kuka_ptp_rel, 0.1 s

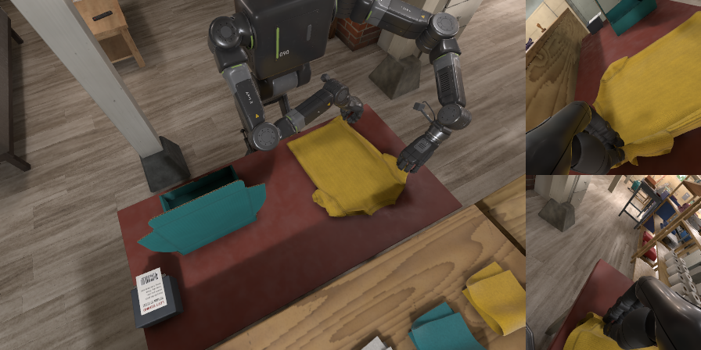R joints 51 3 -89 106 42 -64 15, 229 184 52, 0 0 -100, 7 100 0, 0, tips 13 38 125, 21 49 125, 2 49 126, -13 47 121, -28 49 109. L joints 77 44 -92 72 118 -56 -65, 527 206 83, 0 0 -100, -18 98 0, 0, tips 15 -37 125, 21 -50 125, 4 -48 125, -12 -47 121, -28 -49 109. Torso joints 338. Base. Camera 771 -428 932, -45 17 -88, 44 90 -5

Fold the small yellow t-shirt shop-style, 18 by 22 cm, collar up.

R: PTP_REL {A1 0.07, A2 0.80, A3 0.12, A4 1.08, A5 0.06, A6 -0.27, A7 0.14}
L: PTP_REL {A1 0.42, A2 -0.84, A3 -0.08, A4 0.71, A5 -0.79, A6 0.43, A7 1.84}
